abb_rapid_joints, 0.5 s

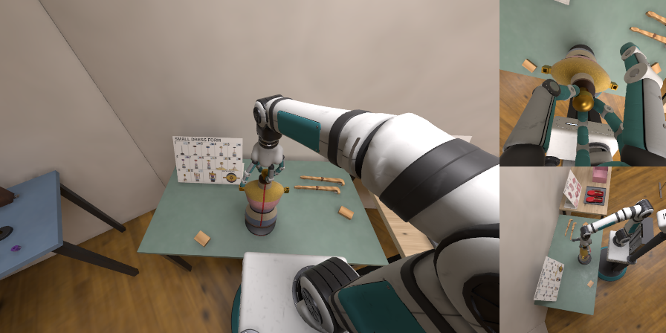R joints -25 -10 120 -2 69 155, 401 150 423, 3 -2 -100, -63 -78 0, 28, tips 0 -22 146, 89 -29 145, 13 18 146, -13 18 146, -90 -30 145. Torso joints 674. Base. Camera 18 191 897, 66 3 -75, 5 -100 0
MoveAbsJ [-24.8,-10.4,120.2,-1.9,69.3,154.6], vmax, fine, tool0;
g_MoveTo 28.2;
Set_thumb [0.0,-22.1,145.6];
Set_index [89.2,-29.3,145.1];
Set_middle [13.4,18.3,146.5];
Set_ring [-12.6,17.6,146.1];
Set_little [-90.5,-29.7,145.0];
Set_torso [673.7];
Set_base [0.0,0.0,0.0];

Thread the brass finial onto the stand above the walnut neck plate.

MoveAbsJ [-24.8,-10.3,120.4,-1.9,69.0,150.8], vmax, fine, tool0;
g_MoveTo 31.0;
Set_thumb [0.0,-23.3,145.8];
Set_index [89.6,-28.8,145.3];
Set_middle [13.5,19.4,146.5];
Set_ring [-12.7,18.6,146.2];
Set_little [-90.4,-29.8,145.0];
Set_base [-0.2,0.0,0.0];
